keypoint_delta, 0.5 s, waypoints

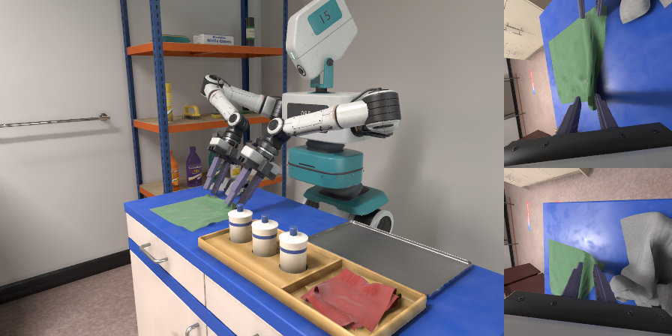R -147 369 1213, -37 82 -43, 66 56 50, 26. L -58 363 1035, -54 82 -19, 66 56 50, 34. Base. Camera 404, 0 24 97, 100 1 0

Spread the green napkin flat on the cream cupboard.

R481457484515525520537519536 L497460496528511525516521515 B501500500
